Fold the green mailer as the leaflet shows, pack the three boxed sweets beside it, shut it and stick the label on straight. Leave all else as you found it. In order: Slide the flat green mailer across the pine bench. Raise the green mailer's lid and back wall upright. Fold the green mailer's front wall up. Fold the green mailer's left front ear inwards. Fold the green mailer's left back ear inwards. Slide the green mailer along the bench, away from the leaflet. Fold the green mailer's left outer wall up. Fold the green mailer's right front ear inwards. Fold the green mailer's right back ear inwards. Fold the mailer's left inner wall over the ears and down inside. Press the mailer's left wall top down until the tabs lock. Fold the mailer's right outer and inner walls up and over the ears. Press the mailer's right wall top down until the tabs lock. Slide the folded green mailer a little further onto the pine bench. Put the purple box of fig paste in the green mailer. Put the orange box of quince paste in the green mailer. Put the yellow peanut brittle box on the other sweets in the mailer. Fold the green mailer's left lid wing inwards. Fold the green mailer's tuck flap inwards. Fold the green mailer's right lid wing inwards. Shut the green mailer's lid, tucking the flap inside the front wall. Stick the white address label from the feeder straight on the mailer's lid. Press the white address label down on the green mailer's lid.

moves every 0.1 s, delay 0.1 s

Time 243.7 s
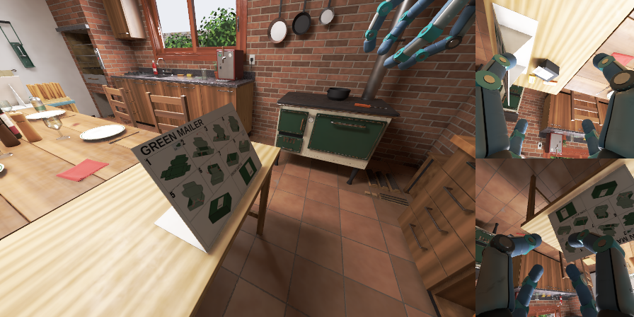C532 R568498320476588540414462532046t500470623i530500623m500530623r470500623e640466261 L414498304515588544422538450113t500564623i564500623m500437623r436500623e356470232 E495533

E663500
E656500
R500499499 E641499
E620499
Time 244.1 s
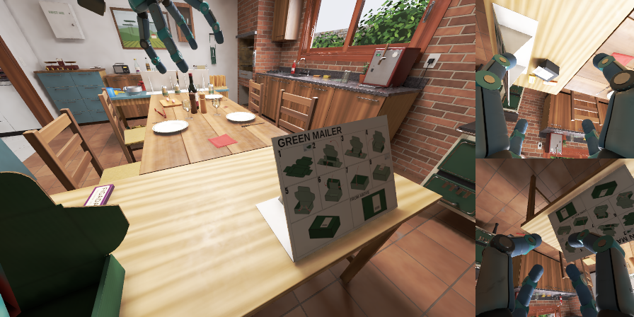C532 R612498254508588546455462581046t500470623i530500623m500530623r470500623e629466162 L485498341540588524408538512113t500564623i564500623m500437623r436500623e394470324 E535533

E594500
E563500
hold
hold
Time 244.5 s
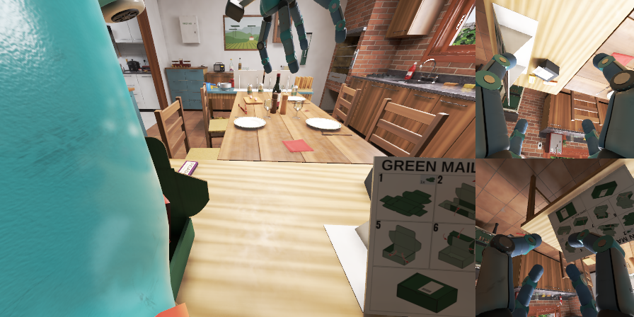C532 R614498209525588540490462592046t500470623i530500623m500530623r470500623e593466117 L530498339546588507420538547113t500564623i564500623m500437623r436500623e440470357 E558533

hold
hold
hold
hold
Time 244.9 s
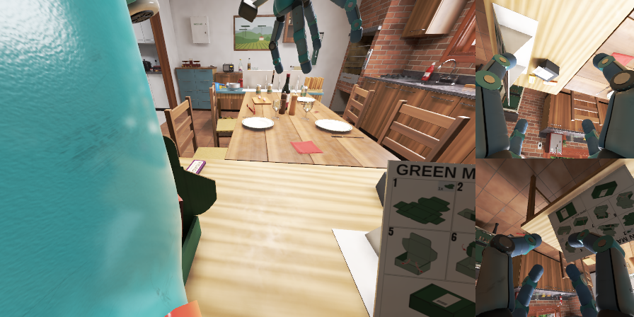C532 R614498205526588539493462592046t500470623i530500623m500530623r470500623e590466114 L533498338546588505422538549113t500564623i564500623m500437623r436500623e443470359 E560533

hold
L486513508498495502500
L472527517497489504500
L465532520497487505500
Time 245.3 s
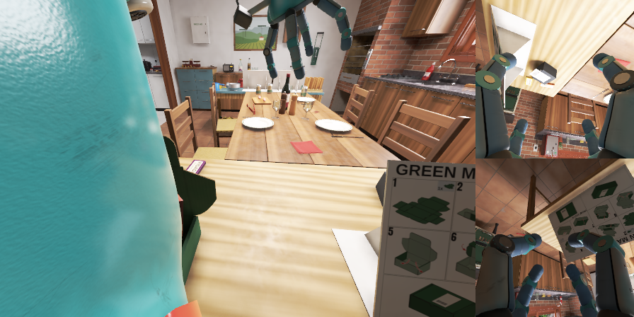C532 R614498205526588539493462592046t500470623i530500623m500530623r470500623e590466114 L527505341543590507417537542113t500564623i564500623m500437623r436500623e436469357 E560533

L465531519496488505500
L467531519496487505500
L467532520497487505500
L466532520497487505500
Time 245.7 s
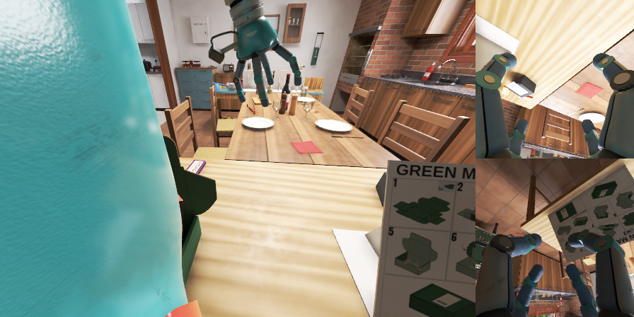C532 R614498205526588539493462592046t500470623i530500623m500530623r470500623e590466114 L514518349536593509409533525113t500564623i564500623m500437623r436500623e425462353 E560533

L466531520496488504500
L466531520496487504500
L467532520497487505500
L467532521497488505500
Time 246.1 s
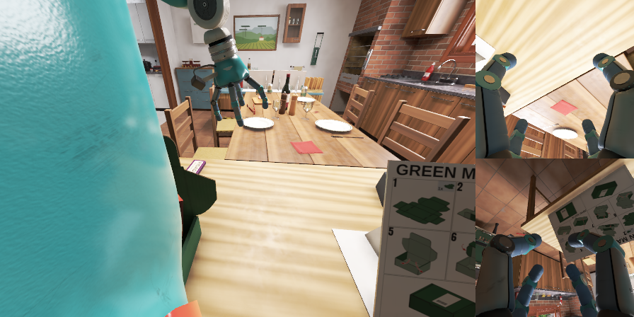C532 R614498205526588539493462592046t500470623i530500623m500530623r470500623e590466115 L499532358528596510404527505113t500564623i564500623m500437623r436500623e420448347 E560533

L466532521496488505500
L466531520496487505500
L467531519497487505500
L467532520497487505500
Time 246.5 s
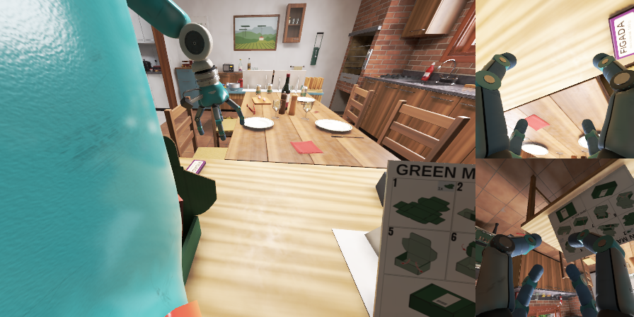C532 R614498205526588539493462592046t500470623i530500623m500530623r470500623e590466114 L484547367519598508403520485113t500564623i564500623m500437623r436500623e419449347 E560533

L467532521496487505500
L466532520496488505500
L467531520497488505500
L467531520497487505500
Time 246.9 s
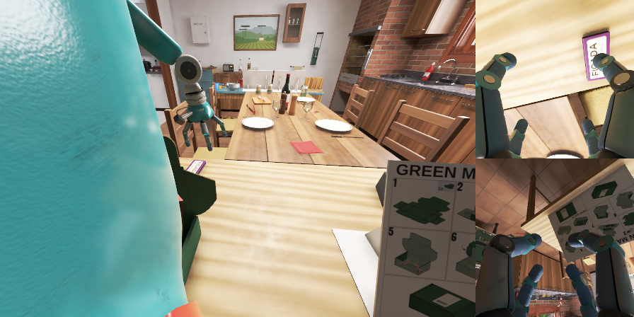C532 R614498205526588539493462592046t500470623i530500623m500530623r470500623e590466114 L467563376509599505407510463113t500564623i564500623m500437623r436500623e416460348 E560533

L467532520497487505500
L467532520496488505500
L469529519497489504500
L481517511498493503500
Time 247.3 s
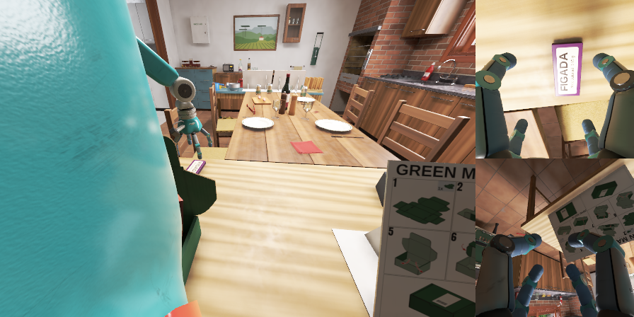C532 R614498205526588539493462592046t500470623i530500623m500530623r470500623e590466114 L454576384502600501414502448113t500564623i564500623m500437623r436500623e414470349 E560533

L494505503
hold
R500499500
hold
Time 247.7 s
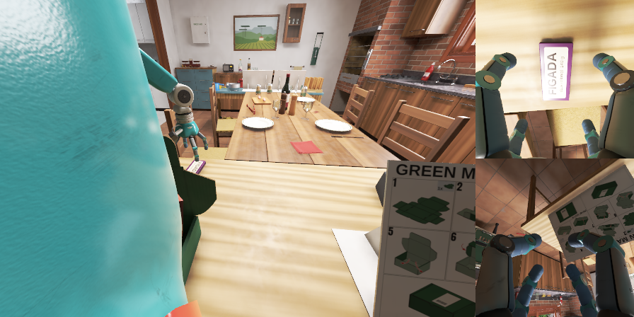C532 R614498205526588539493462592046t500470623i530500623m500530623r470500623e590466115 L450579386500600500417500445113t500564623i564500623m500437623r436500623e414475349 E560533

hold
L500498501
hold
hold
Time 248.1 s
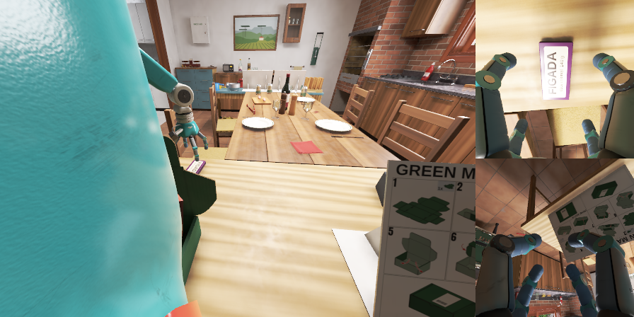C532 R614498205526588539493462592046t500470623i530500623m500530623r470500623e590466115 L450579386500600500416500445113t500564623i564500623m500437623r436500623e414475349 E560533

hold
L501515501
L502531502
L501537502
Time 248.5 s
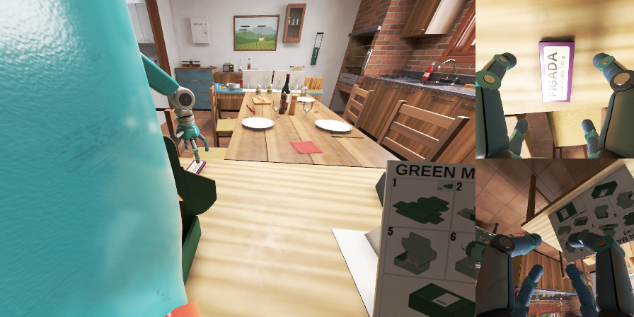C532 R614498205526588539493462592046t500470623i530500623m500530623r470500623e590466115 L451584386500600499417499445113t500564623i564500623m500437623r436500623e414478349 E560533

L500535501501500500500
L500526500
L499517500
L500512500
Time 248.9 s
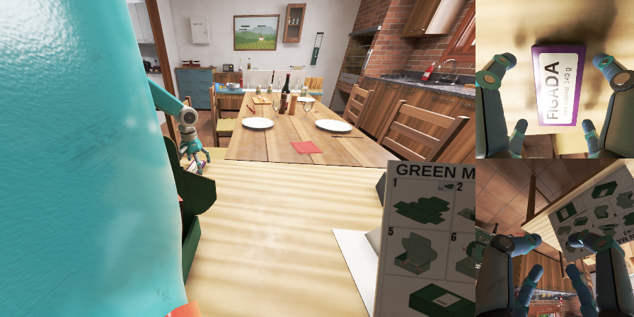C532 R614498205526588539493462592046t500470623i530500623m500530623r470500623e590466115 L451598387500600500417500445113t500564623i564500623m500437623r436500623e417492348 E560533

L500509500
L500504500
L499500500
hold
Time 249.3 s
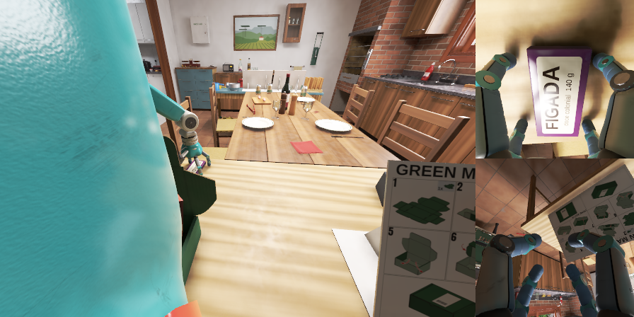C532 R614498205526588539493462592046t500470623i530500623m500530623r470500623e590466115 L451601387500600500417500445113t500564623i564500623m500437623r436500623e418497347 E560533

hold
hold
Lt500496500i496500500m500504500r504500500
Lt500495500i495500500m500505500r505500500
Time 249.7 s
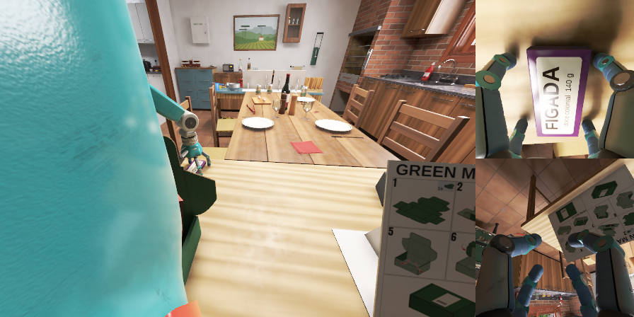C532 R614498205526588539493462592046t500470623i530500623m500530623r470500623e590466115 L451601387500600500417500445113t500564623i564500623m500437623r436500623e418496347 E560533

Li495500500r505500500
Lt500497500i495500500m500505500r505500500
Li495500500m500505500r505500500
Lt500498500i495500500m500505500r505500500
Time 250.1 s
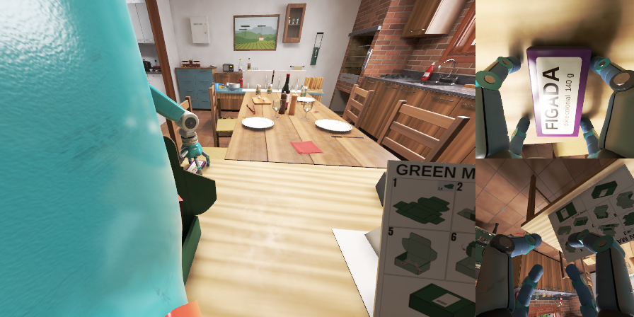C532 R614498205526588539493462592046t500470623i530500623m500530623r470500623e590466115 L451601387500600500417500445102t500558623i558500623m500442623r442500623e418496347 E560533

Lt500497500i495500500m500505500r505500500
Lt500497500i495500500m500505500r505500500
Lt500496500i495500500m500505500r501500500
Lt500496500i495500500m500505500
